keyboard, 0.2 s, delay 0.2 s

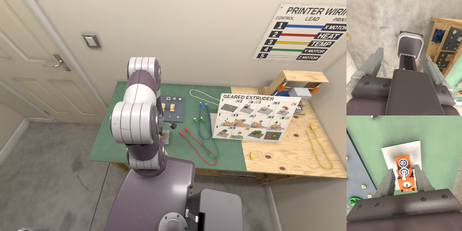R -81 778 358, 1 100 0, -6 0 -100, 46. L -466 629 -131, 0 100 0, 18 0 98, 94. Base. Head -79 58. Camera 1701, 0 85 53, 100 0 0

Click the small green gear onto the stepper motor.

R> a1 r21 w3
